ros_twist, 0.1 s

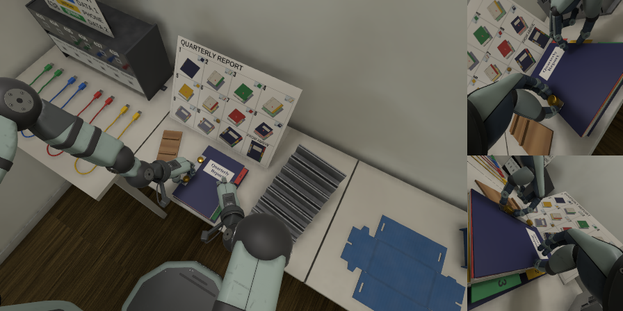R 497 10 45, 35 29 -89, 69 56 46, 16, tips 12 26 104, 20 55 106, 5 55 105, -8 33 56. L 476 139 45, -1 -1 -100, -95 31 0, 23, tips 12 -21 104, 20 -57 105, 5 -57 105, -9 -34 55. Base. Camera 307 -150 841, 36 22 -91, 48 -88 -2

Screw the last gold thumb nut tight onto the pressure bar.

right_twist: {linear: {x: 0.000, y: 0.000, z: 0.000}, angular: {x: 0.00, y: 0.00, z: 0.00}}
right_gripper: {position: 0.042}
right_thumb: {thumb_x: 0.011, thumb_y: -0.003, thumb_z: -0.006}
right_index: {index_x: 0.000, index_y: 0.000, index_z: 0.000}
right_middle: {middle_x: 0.000, middle_y: 0.000, middle_z: 0.000}
right_ring: {ring_x: 0.000, ring_y: 0.000, ring_z: 0.000}
left_twist: {linear: {x: 0.000, y: -0.007, z: -0.005}, angular: {x: 0.00, y: 0.00, z: 0.00}}
left_gripper: {position: 0.014}
left_thumb: {thumb_x: 0.000, thumb_y: -0.010, thumb_z: 0.000}
left_index: {index_x: 0.000, index_y: 0.010, index_z: 0.000}
left_middle: {middle_x: 0.000, middle_y: 0.010, middle_z: 0.000}
left_ring: {ring_x: 0.000, ring_y: 0.000, ring_z: 0.000}
cmd_vel: {linear: {x: 0.000, y: 0.000}, angular: {z: 0.00}}
